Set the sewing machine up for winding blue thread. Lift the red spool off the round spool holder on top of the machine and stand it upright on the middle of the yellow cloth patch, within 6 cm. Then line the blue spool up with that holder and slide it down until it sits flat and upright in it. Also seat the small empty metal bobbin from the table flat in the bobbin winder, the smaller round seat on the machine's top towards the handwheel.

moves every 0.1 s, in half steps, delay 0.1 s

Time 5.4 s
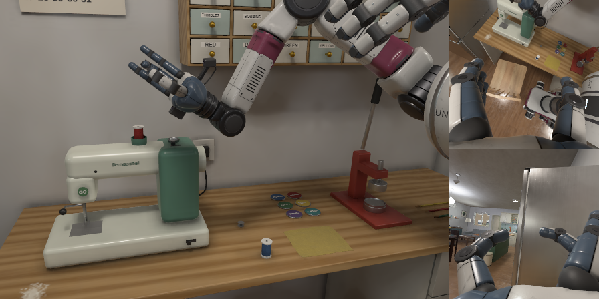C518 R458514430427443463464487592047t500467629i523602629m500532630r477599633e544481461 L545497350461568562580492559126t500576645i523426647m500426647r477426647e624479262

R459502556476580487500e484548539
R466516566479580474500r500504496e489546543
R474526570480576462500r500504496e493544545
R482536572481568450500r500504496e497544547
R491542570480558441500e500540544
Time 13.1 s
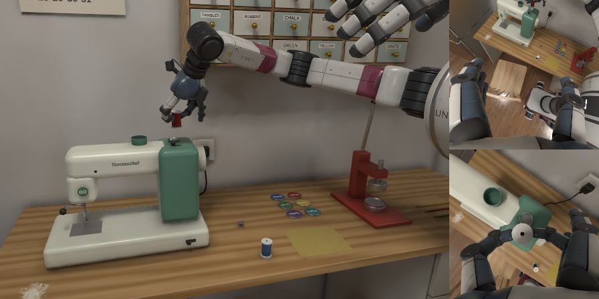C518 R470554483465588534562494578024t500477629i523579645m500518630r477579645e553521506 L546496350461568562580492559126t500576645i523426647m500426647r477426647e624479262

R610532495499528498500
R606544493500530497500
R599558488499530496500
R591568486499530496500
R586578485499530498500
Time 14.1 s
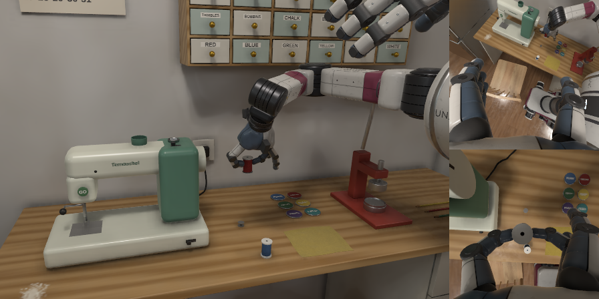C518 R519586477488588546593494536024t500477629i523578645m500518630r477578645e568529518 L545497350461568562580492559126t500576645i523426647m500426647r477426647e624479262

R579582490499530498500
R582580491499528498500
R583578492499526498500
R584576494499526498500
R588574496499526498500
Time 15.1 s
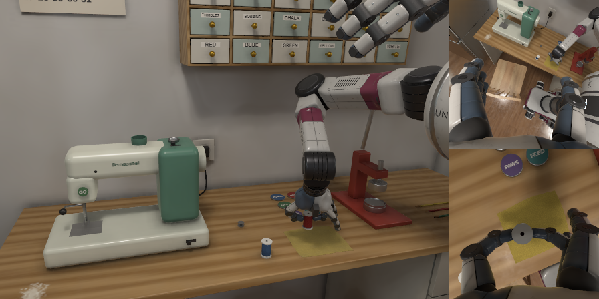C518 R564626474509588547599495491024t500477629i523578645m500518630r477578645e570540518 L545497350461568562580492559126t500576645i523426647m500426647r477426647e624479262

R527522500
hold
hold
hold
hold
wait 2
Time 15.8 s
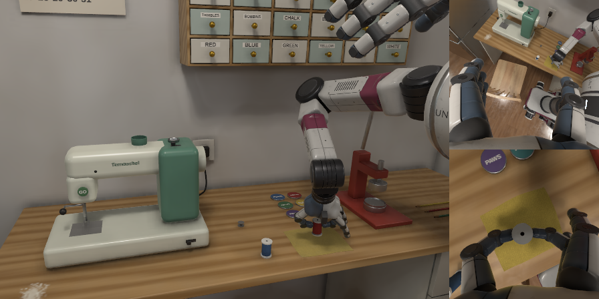C518 R569629474511588546599494489024t500477629i523578645m500518630r477578645e571543518 L546497350461568562580492559126t500576645i523426647m500426647r477426647e624479262

R499500498
hold
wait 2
R500516500
R500530500
R500530500
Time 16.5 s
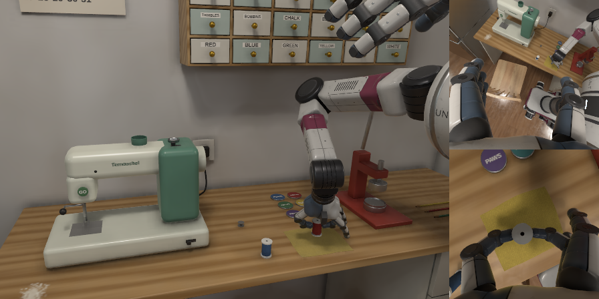C518 R569631474511588546599494489024t500477629i523578645m500518630r477578645e570543518 L546496350461568562580492559126t500576645i523426647m500426647r477426647e624479262

R500520500
R500508500
hold
Rm500491497
hold
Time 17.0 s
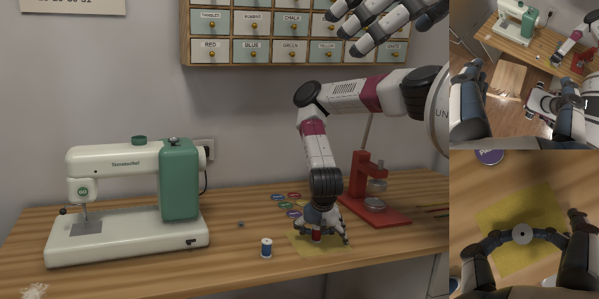C518 R569635474511588546599494489023t500477629i523578645m500518630r477578645e569545516 L546496350461568562580492559126t500576645i523426647m500426647r477426647e624479262

hold
Rt500503498m500495498
Rt500499500m500499500
Rt500498500m500501500
Rt500497500m500502500
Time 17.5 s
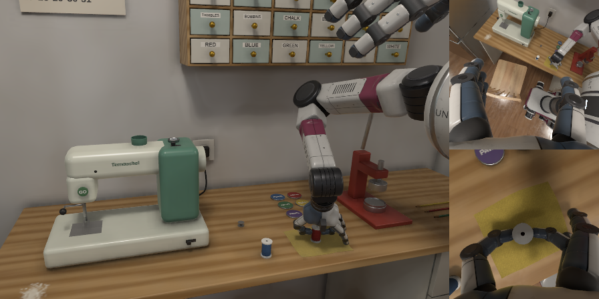C518 R569635474511588546599494489025t500476629i523578645m500519631r477578645e569545517 L546497350461568562580492559126t500576645i523426647m500426647r477426647e624479262

Rt500496500m500504499
Rt500492501i500507497m500509499r500507497
Rt500491501i500515491m500511500r500515491
Rt500494500i500516490r500516490
Ri500513491r500515490
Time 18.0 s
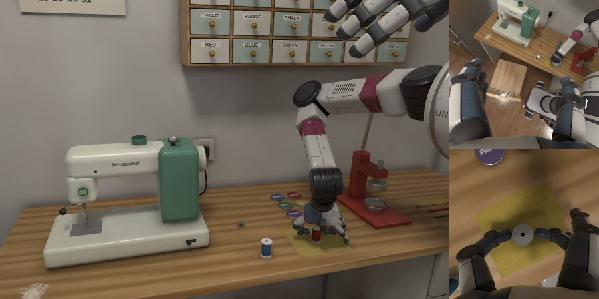C518 R569635474511588546599494489039t500470629i523584642m500526630r477584642e569545517 L545497350461568562580492559126t500576645i523426647m500426647r477426647e624479262

Rt500499500i500512491r500512492
R500492500r500508494
R500474500i500506495r500505496
R496452498500496500500i500503498
R491432494500488500500i500502499
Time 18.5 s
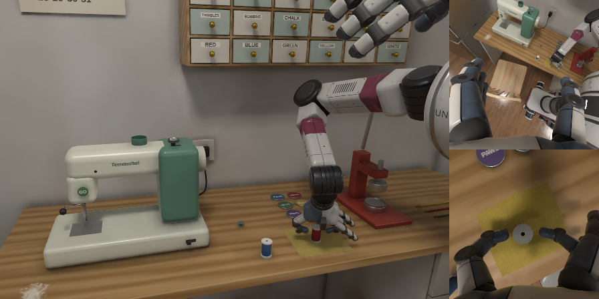C518 R569633474511588546599494489047t500466629i523600630m500531630r477601631e569544517 L545497350461568562580492559126t500576645i523426647m500426647r477426647e624479262

R476432487501476502500
R456446477503468500500
R445464471503462500500
R442478470503460500500
R443488469503460500500e468510476
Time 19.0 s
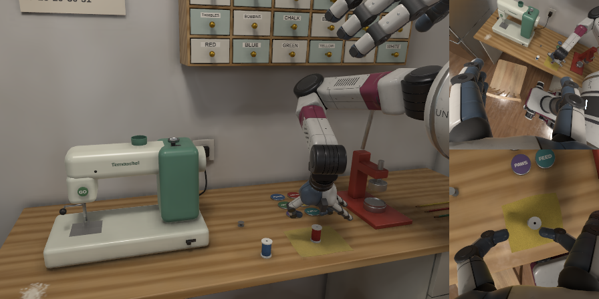C518 R560618470500588548599494511047t500466629i523603629m500531630r477603629e567540517 L545497350461568562580492559126t500576645i523426647m500426647r477426647e624479262

R443494469503460500500
R443502469501462502500
R442510470501462502500
R440516471501460502500
R439520470501460502500
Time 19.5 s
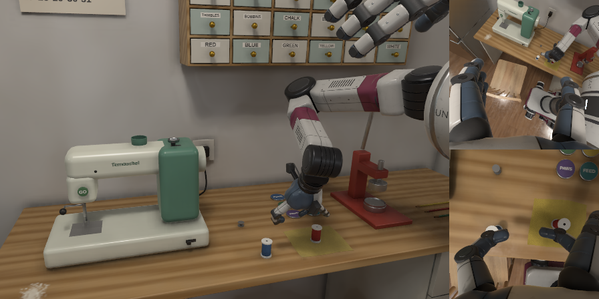C518 R545617462483587546589494545047t500466629i523602629m500531630r477603629e559542511 L545497350461568562580492559126t500576645i523426647m500426647r477426647e624479262

R439522470501464502500
R447524474501472502500
R466520483500482500500
R484510492498492501500
hold
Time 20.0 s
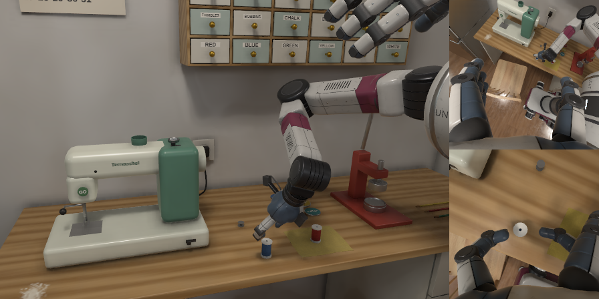C518 R530623455470586541573493568047t500466629i523602629m500531630r477603629e554543505 L545497350461568562580492559126t500576645i523426647m500426647r477426647e624479262

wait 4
R501500502
hold
hold
hold
R500516500t500500501m500499500
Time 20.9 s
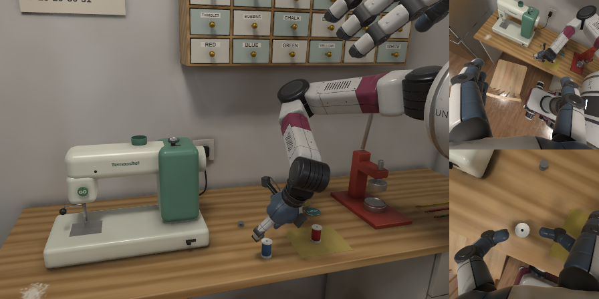C518 R530623455469586540573494568047t500466629i523602629m500531630r477603629e554543505 L546497350461568562580492559126t500576645i523426647m500426647r477426647e624479262

R500534500t500502500i500499501m500495499r500498501e498520494
R500544500t500500501i500500499m500499500r500500499
R500544497500498500500t500503499i500499501m500495499r500498501
R500536497t500502499i500501499m500500501r500502499
R500526500t500501500i500502498m500497500r500501500
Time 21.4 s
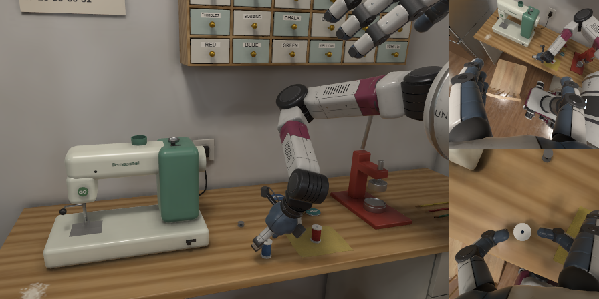C518 R530631455469586540572494569044t500467630i523601631m500529630r477601630e553547503 L545497350461568562580492559126t500576645i523426647m500426647r477426647e624479262

Rt500501500m500502501r500501499
Ri500502498
Ri500503497m500502500
hold
Rr500502498
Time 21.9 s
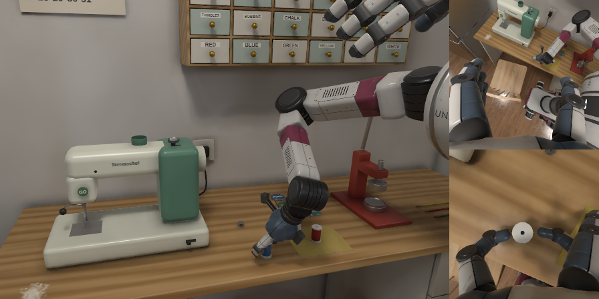C518 R530635455469586540572494569043t500469629i523600631m500529631r477599632e553548503 L546497350461568562580492559126t500576645i523426647m500426647r477426647e624479262

Rt500506500i500502498m500495500r500504496
hold
Rm500495500
Rt500504500i500503497m500495500
Rm500495500
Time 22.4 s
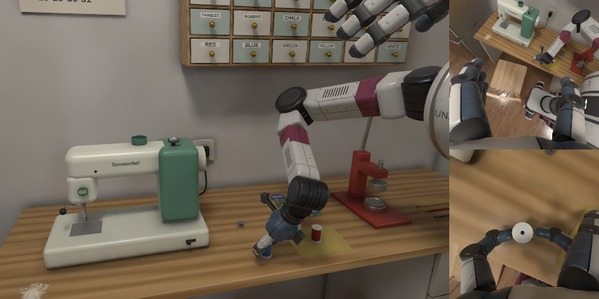C518 R530635455469586540572494569033t500474629i523599632m500524630r477598633e553548503 L546497350461568562580492559126t500576645i523426647m500426647r477426647e624479262

Rt500498499m500495500
Rt500497499m500495500
Rm500495500
Rt500498500m500495500
Rm500495500
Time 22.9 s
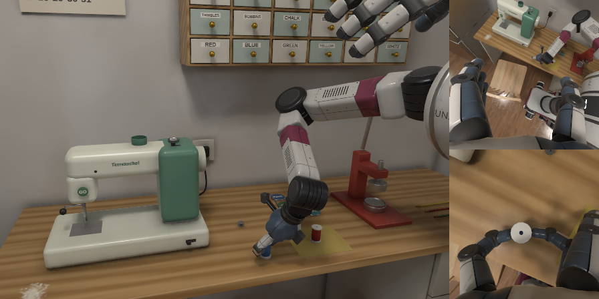C518 R530635455469586540572494569028t500472629i523599632m500518631r477598633e553548503 L546497350461568562580492559126t500576645i523426647m500426647r477426647e624479262

Rt500503500m500499500
Rt500506499i500502498m500497498r500503497
Rt500509498i500499501m500493496r500501500
Rt500509497i500496503m500490494r500497503
Ri500494505r500495504
Rt500508497i500494505m500489495r500494505
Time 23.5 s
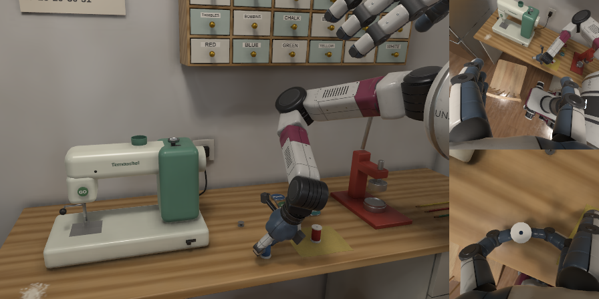C518 R530635455469586540572494569024t500475629i523597634m500516630r477597634e553548503 L545497350461568562580492559126t500576645i523426647m500426647r477426647e624479262

Ri500493505r500493505
Ri500496503r500496503
hold
R500498500r500498501
R500484500
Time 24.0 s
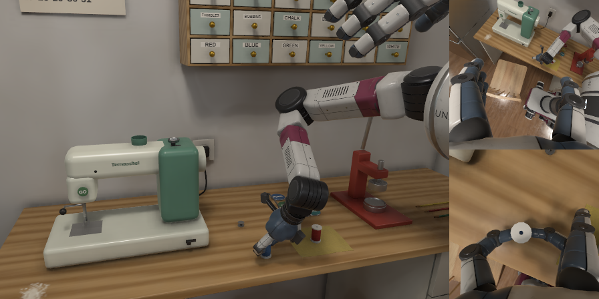C518 R530635455469586540572494569024t500475629i523589640m500516630r477590639e553548503 L546497350461568562580492559126t500576645i523426647m500426647r477426647e624479262

R496466501
R480446507500498500500i500499500r500497502
R462430512500496500500r500496502
R448418513500494500500
R442414512502494499500i500496502r500498501
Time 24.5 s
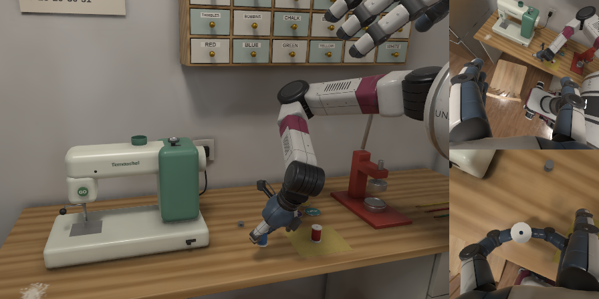C518 R526624456468586539571494570024t500475629i523588640m500516630r477586641e554543506 L546497350461568562580492559126t500576645i523426647m500426647r477426647e624479262

R439410511500494500500i500494503r500497501e513466515
R441408510500494500500e512470513
R441408508500492500500i500495503
R440408506501492502500i500495502r500496502
R440408506501492502500
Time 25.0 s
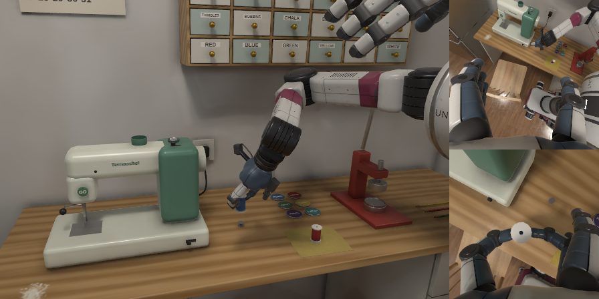C518 R511600459466587537567494574024t500475629i523582643m500516630r477581644e558533510 L546497350461568562580492559126t500576645i523426647m500426647r477426647e624479262

R440408506500492500500
R439410507500490500500
R436412507501490502500
R431416510501492502500
R426420514500492500500e483484483
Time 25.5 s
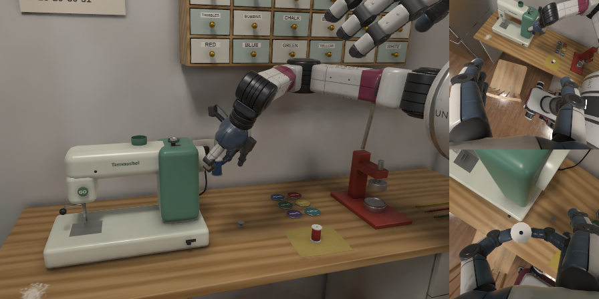C518 R494576461463587534560494580024t500475629i523578645m500516630r477578645e556525509 L546497350461568562580492559126t500576645i523426647m500426647r477426647e624479262

R422428519500490500500e482486481
R417436525501490502500
R412444531501492502500
R408454536501492502500
R404470542501492502500
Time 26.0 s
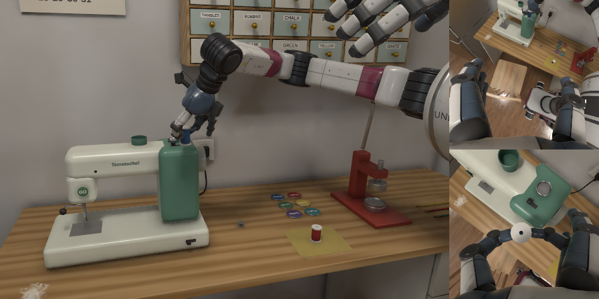C518 R473558467462587531554494584024t500475629i523578645m500516630r477578645e551520504 L546496350461568562580492559126t500576645i523426647m500426647r477426647e624479262

R402482545501492504500
R405494549501494504500
R410506550502494503500
R429516541
R451520531
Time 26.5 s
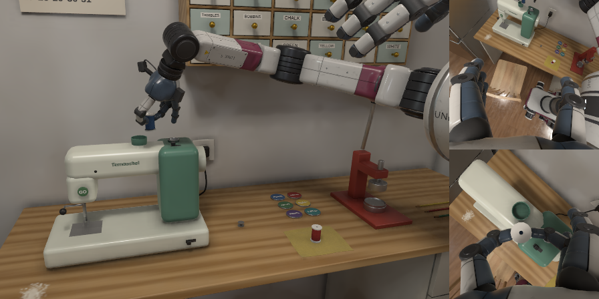C518 R449554479460587528548494587024t500475629i523578645m500516630r477578645e544517494 L546496350461568562580492559126t500576645i523426647m500426647r477426647e624479262

R474516516500498503500
hold
hold
R500500500501500502500
hold
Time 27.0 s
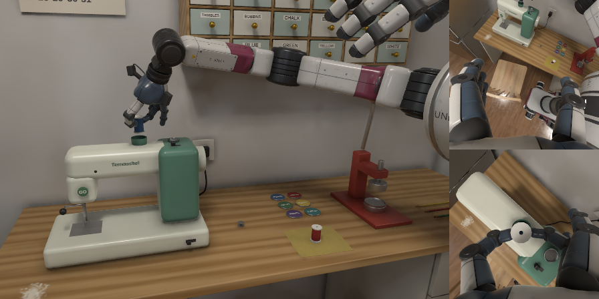C518 R442557483459587528547494588024t500475629i523578645m500516630r477578645e541518490 L546496350461568562580492559126t500576645i523426647m500426647r477426647e624479262

R500506500
R498518501
R498526501
R498528501
R500526500
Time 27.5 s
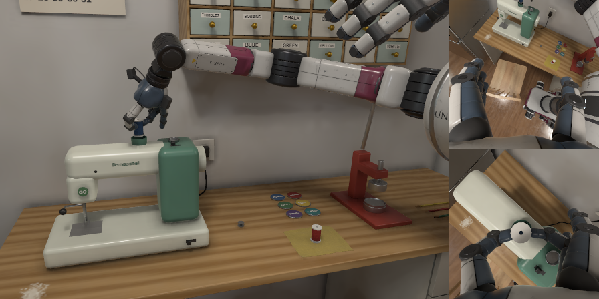C518 R442560483458586528547494588024t500475629i523578645m500516630r477578645e541519491 L546497350461568562580492559126t500576645i523426647m500426647r477426647e624479262

R500520500
R500512500
R500506500
Rt500508496i500499501m500490496
hold
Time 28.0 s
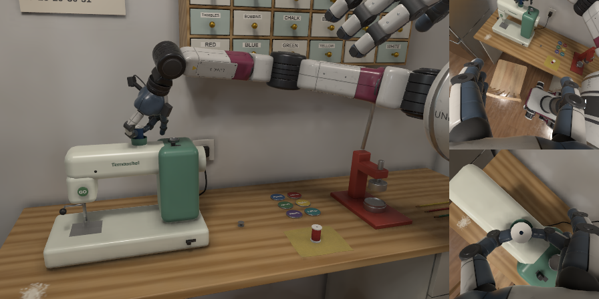C518 R442564483458586528547494588023t500475629i523578645m500516630r477578645e541521491 L546496350461568562580492559126t500576645i523426647m500426647r477426647e624479262

hold
Rt500504498m500495498
Rt500500501i500501499m500499500
Rt500498500i500501499m500501500
Rt500497500m500502500
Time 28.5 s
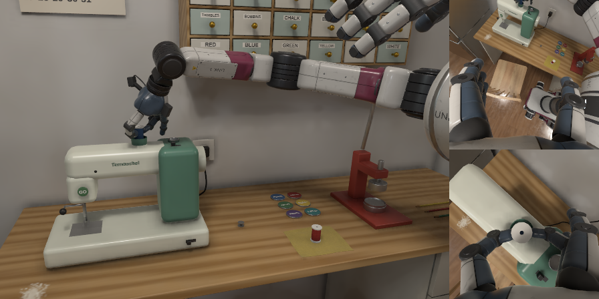C518 R442564483458586528547494588025t500475629i523578645m500517631r477578645e541521491 L546497350461568562580492559126t500576645i523426647m500426647r477426647e624479262

Rt500495500m500503500
R500502500t500492501i500507497m500510500r500507496
Rt500494501i500515492r500514492
Rt500499500i500516490r500516491
Ri500514490r500516490
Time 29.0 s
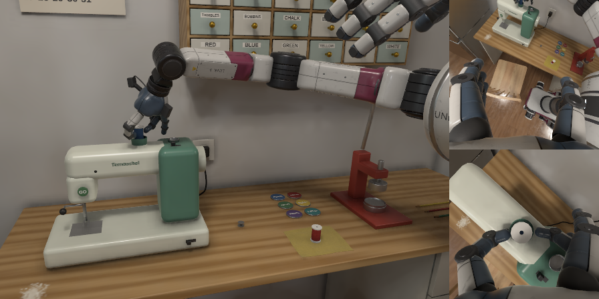C518 R442564483458586528547494588041t500468630i523587640m500526631r477586641e541521491 L546496350461568562580492559126t500576645i523426647m500426647r477426647e624479262

Ri500511491r500512491
Ri500509494
Rt500501500
R500490500r500504496
R500474500i500501499
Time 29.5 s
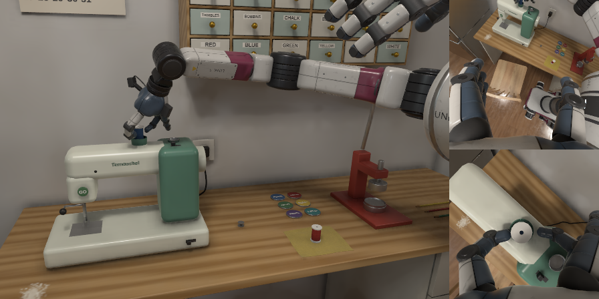C518 R442564483458586528547494588041t500470629i523602630m500528631r477599633e541521491 L546497350461568562580492559126t500576645i523426647m500426647r477426647e624479262

R507458500
R520446500500502500500r500502498
R547450503e524492534
R580464505500504500500
R603482507500506497500r500502498
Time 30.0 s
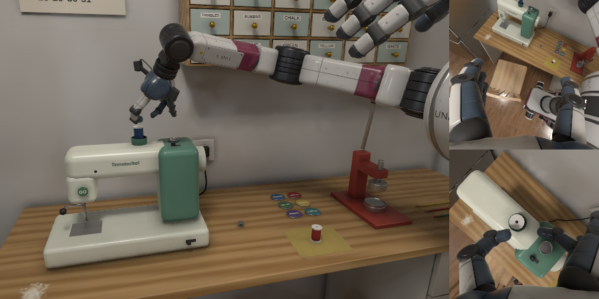C518 R449553483458586529548494588040t500470629i523603629m500528631r477598633e544517495 L545496350461568562580492559126t500576645i523426647m500426647r477426647e624479262

R611494507500506497500r500505495
R611506504498506497500
R612516506498506497500
R611528507499508496500
R606540508499508496500
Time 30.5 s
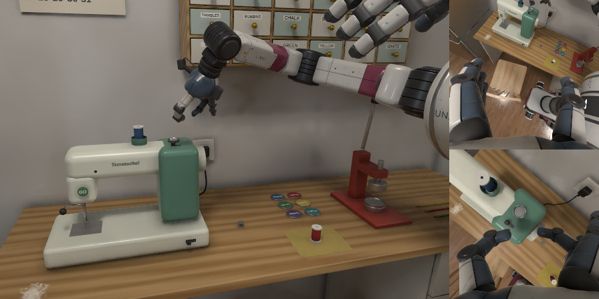C518 R478553484460586531552494585040t500470629i523603629m500528631r477598633e561520512 L545497350461568562580492559126t500576645i523426647m500426647r477426647e624479262

R598556506497508495500
R589570508497508495500
R574584511498508494500
R558596512499508496500
R543604516498508497500r500502498
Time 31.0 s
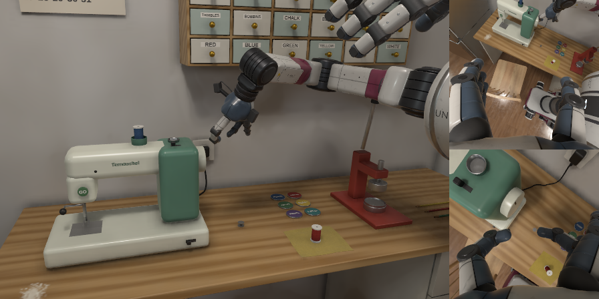C518 R501570486464587532558494581040t500470629i523603629m500528631r477598633e577526523 L546496350461568562580492559126t500576645i523426647m500426647r477426647e624479262

R534608520498508497500
R530608521498508497500
R528606522499508498500r500502498
R528606522499506498500r500503497
R530608521499506498500
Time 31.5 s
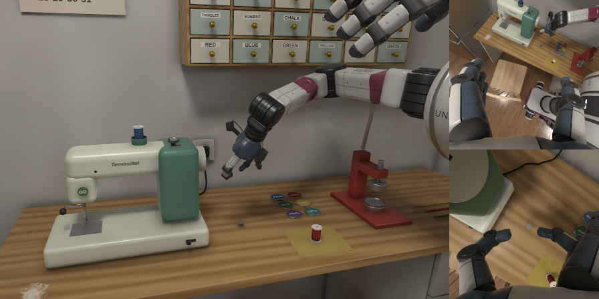C518 R509598491468588534564494577040t500470629i523603629m500528631r477596635e584530526 L545497350461568562580492559126t500576645i523426647m500426647r477426647e624479262

R527608517499506498500
R521606512499504498500r500505496
R513596508500504500500
R508576504
R504548499497502500500r500504497
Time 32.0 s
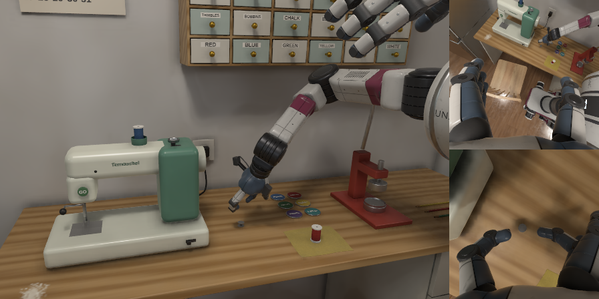C518 R515625495471589535567493574040t500470629i523603629m500528631r477598633e580533524 L545497350461568562580492559126t500576645i523426647m500426647r477426647e624479262

R502520499r500504496
R501504502500500500500
R500500500
hold
R500504500m500499500
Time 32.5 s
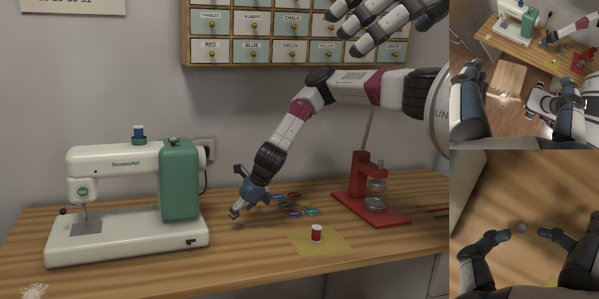C518 R515630495471589535568493573040t500470629i523603629m500528631r477602629e578534523 L546497350461568562580492559126t500576645i523426647m500426647r477426647e624479262

R497520500t500503499i500499501m500496498r500499501
R497538500t500503500i500500501m500497500r500501500
R497542500t500503499i500499501m500496498r500499501e483516490
R499532498t500501501i500500501m500500501r500501500
R502518499t500501500i500499501m500497499r500499501
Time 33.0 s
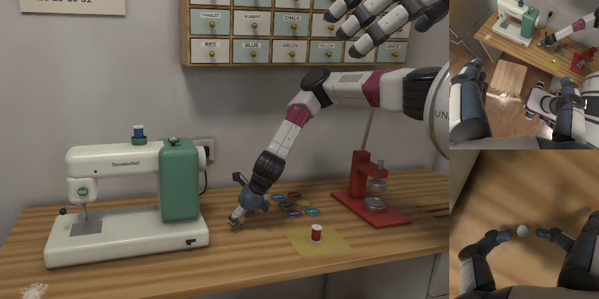C518 R514637495471589535568493573035t500473628i523602630m500525630r477602630e574536521 L545497350461568562580492559126t500576645i523426647m500426647r477426647e624479262

R500506500498500501500i500502498m500501501r500502498
Ri500501499r500501499
hold
Ri500501499r500501499
Rt500505500i500502498m500495500r500501499
hold
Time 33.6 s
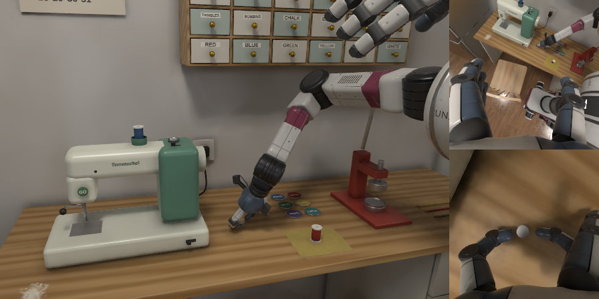C518 R514638495471589534568494573034t500473629i523600631m500525631r477601631e574537521 L546497350461568562580492559126t500576645i523426647m500426647r477426647e624479262

Rm500495500
Rt500503500m500495500r500502498
Rt500502500m500495500
Rt500502500m500495500
Rt500503500m500495500
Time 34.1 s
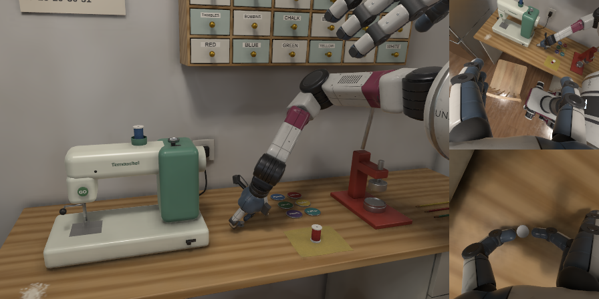C518 R515638495471589534568494573023t500478629i523600631m500518631r477600631e574537521 L545497350461568562580492559126t500576645i523426647m500426647r477426647e624479262

Rt500504500m500495500
Rt500504500m500495500
Rt500504500m500495500
Rt500500499i500502498m500498499r500502498
Rt500502498i500500499m500495497r500500499
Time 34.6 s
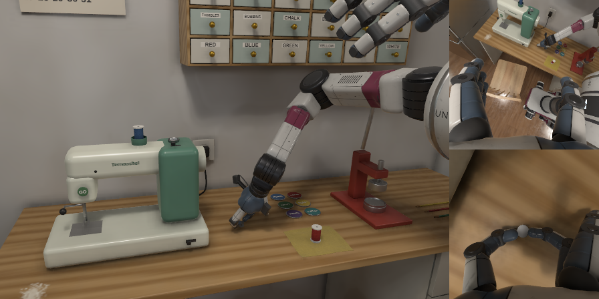C518 R515638495471589534568494573015t500481630i523600631m500513631r477600631e574537521 L546497350461568562580492559126t500576645i523426647m500426647r477426647e624479262

Rt500504497i500497503m500492495r500497503
R500500500i500494505m500492495r500494505
Rt500506497i500494505m500491495r500494505
Ri500494505r500494505
Ri500495504r500495504
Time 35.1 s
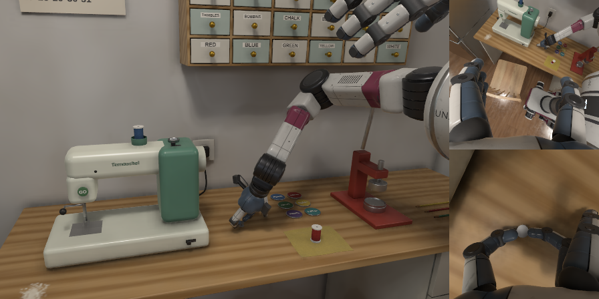C518 R515638495471589534568494573014t500481629i523595636m500513631r477595636e574537521 L546497350461568562580492559126t500576645i523426647m500426647r477426647e624479262

hold
hold
R497484500
R496464498
R493438493i500499501r500497502
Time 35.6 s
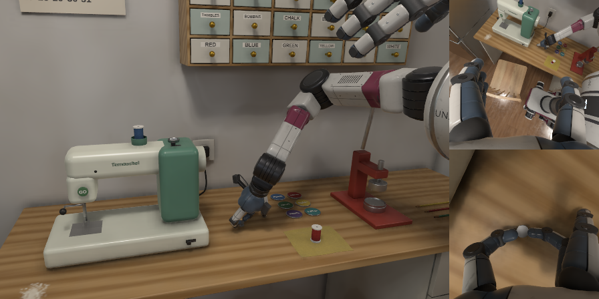C518 R514637495471589534567494574014t500481629i523590640m500513631r477591638e574536521 L545497350461568562580492559126t500576645i523426647m500426647r477426647e624479262

R488420487500498500500m500491496
R483404483
R482396481500496500500
R483392480t500506497
R484392482502498499500
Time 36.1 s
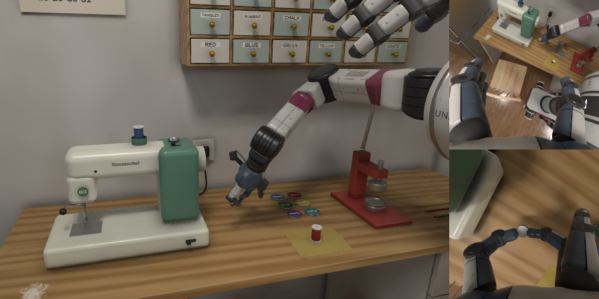C518 R511615491470589533566494575013t500481629i523588641m500512631r477589640e580532524 L545497350461568562580492559126t500576645i523426647m500426647r477426647e624479262

R483392483502496499500
R481390484
R480390485500496500500
R475392486500496500500
R465396488
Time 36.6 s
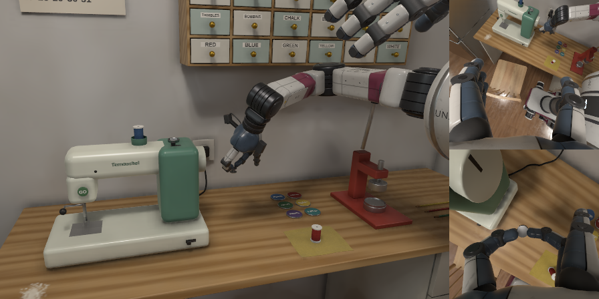C518 R507587487469589533564494577013t500481629i523587641m500512631r477588640e581529524 L546497350461568562580492559126t500576645i523426647m500426647r477426647e624479262

R457400491502498499500
R442408495502496499500
R428418500500496500500
R411438502500496500500e443480462
R400462505e440486457
